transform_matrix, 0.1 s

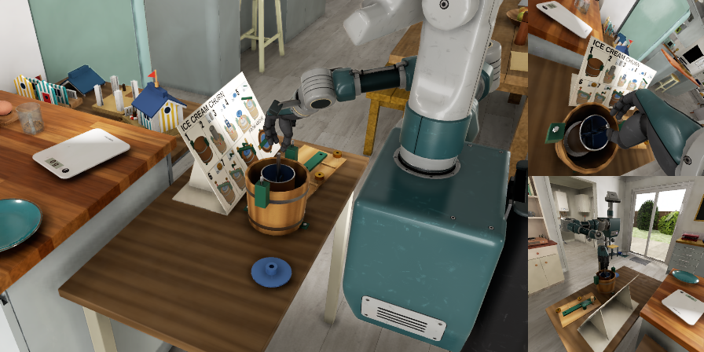R 431 -449 240, 5 -4 -100, 87 -49 6, 24, tips 15 28 124, 23 67 125, 6 67 125, -10 41 65, -22 39 59. Base. Camera 19 568 890, 33 -75 -56, -91 -41 2
matrix: 0.495 0.868 0.046 0.431 0.869 -0.494 -0.038 -0.449 -0.010 0.058 -0.998 0.240; gripper: 0.024; thumb: 0.015 0.028 0.124; index: 0.023 0.067 0.125; middle: 0.006 0.067 0.125; ring: -0.010 0.041 0.065; little: -0.022 0.039 0.059
base: 0.000 0.000 0.000

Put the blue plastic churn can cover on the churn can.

matrix: 0.495 0.868 0.044 0.431 0.869 -0.494 -0.037 -0.448 -0.010 0.057 -0.998 0.257; ring: -0.010 0.040 0.066; little: -0.021 0.039 0.059
